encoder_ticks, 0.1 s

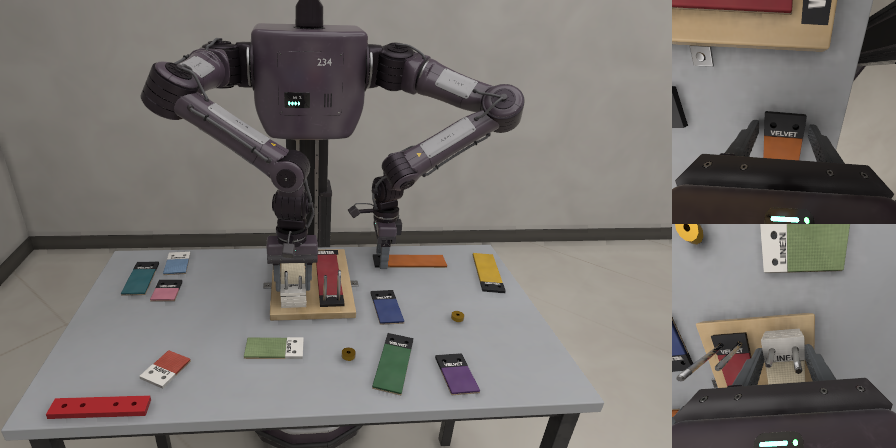R joints 92 16 -121 94 -60 -1 -12, 440 -52 909, 0 0 -100, 0 -100 0, 57. L joints 75 53 -124 127 -55 -34 -118, 246 197 858, 0 0 -100, -100 6 0, 70. Torso joints 839. Base. Camera 1356 -55 1553, -88 10 -47, 9 100 3
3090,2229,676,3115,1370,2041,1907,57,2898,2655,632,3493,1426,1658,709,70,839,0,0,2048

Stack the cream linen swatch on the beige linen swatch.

3088,2228,675,3112,1372,2040,1905,47,2892,2655,629,3485,1439,1654,698,70,839,0,0,2048
